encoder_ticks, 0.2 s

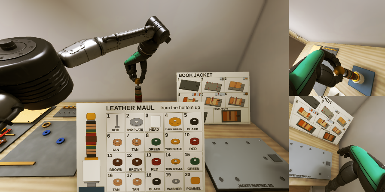R joints 88 110 -54 128 -92 78 -144, 379 -425 251, 0 0 -100, 97 -26 0, 96, tips 15 -12 123, 21 106 124, 4 106 125, -13 107 122, -28 104 102. L joints 119 3 -96 49 71 -104 92, 643 72 277, 0 1 -100, -58 -81 -1, 22, tips 16 -28 124, 24 -65 125, 6 -65 125, -10 -43 56, -22 -41 51. Torso joints 228. Base. Camera 159 6 464, 87 6 -49, 7 -100 -1
3055,3298,1429,3504,999,2941,410,96,15,-12,123,21,106,124,4,106,125,-13,107,122,-28,104,102,3403,2082,953,2601,2855,859,3095,22,16,-28,124,24,-65,125,6,-65,125,-10,-43,56,-22,-41,51,228,0,0,2048

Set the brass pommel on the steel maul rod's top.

3055,3298,1429,3504,999,2941,410,96,15,-12,123,21,106,124,4,106,125,-13,107,122,-28,104,102,3402,2082,953,2602,2855,860,3096,7,17,-44,120,22,-56,122,6,-58,123,-11,-42,56,-21,-41,52,228,0,0,2048
